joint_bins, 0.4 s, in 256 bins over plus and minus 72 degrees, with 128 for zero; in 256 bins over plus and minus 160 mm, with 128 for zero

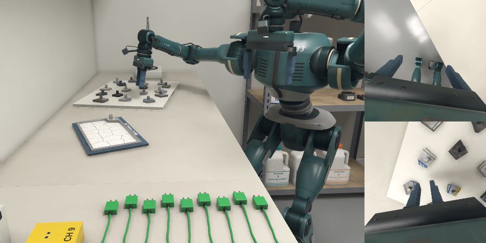R joints 117 106 -98 104 -96 99 16, 313 -574 85, 18 -6 -98, -32 -95 0, 24. L joints 126 27 -105 81 -59 98 -128, 481 129 226, 0 0 -100, 0 -100 0, 110. Torso joints 245. Base. Camera 1292 534 391, -72 -62 -31, -66 75 0

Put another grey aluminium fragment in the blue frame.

118 157 148 125 134 127 75 56 128 128 128 128 128 128 128 255 128 128 128 128
